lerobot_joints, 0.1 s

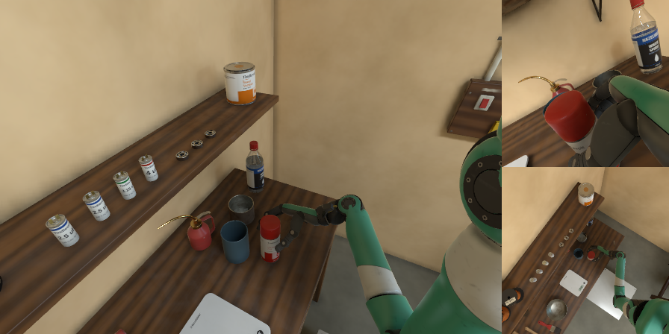R joints 60 -9 107 63 -84 -8, 464 -179 101, 41 74 -54, 87 -49 -2, 76, tips 22 9 154, 30 105 155, 6 106 154. Camera 241 287 786, 41 -68 -61, -87 -48 -5
{"j1.pos": 59.8, "j2.pos": -8.6, "j3.pos": 106.8, "j4.pos": 62.5, "j5.pos": -83.8, "j6.pos": -7.8, "grip.pos": 64, "thumb_x.pos": 21.9, "thumb_y.pos": 9.0, "thumb_z.pos": 153.5, "index_x.pos": 30.4, "index_y.pos": 105.1, "index_z.pos": 154.7, "middle_x.pos": 5.8, "middle_y.pos": 105.8, "middle_z.pos": 154.4}

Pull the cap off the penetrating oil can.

{"j1.pos": 57.7, "j2.pos": -8.0, "j3.pos": 111.1, "j4.pos": 56.2, "j5.pos": -85.6, "j6.pos": -4.7, "grip.pos": 67, "thumb_x.pos": 21.4, "thumb_y.pos": 7.6, "thumb_z.pos": 153.5, "index_x.pos": 30.4, "index_y.pos": 107.8, "index_z.pos": 154.7, "middle_x.pos": 5.8, "middle_y.pos": 107.3, "middle_z.pos": 154.4}
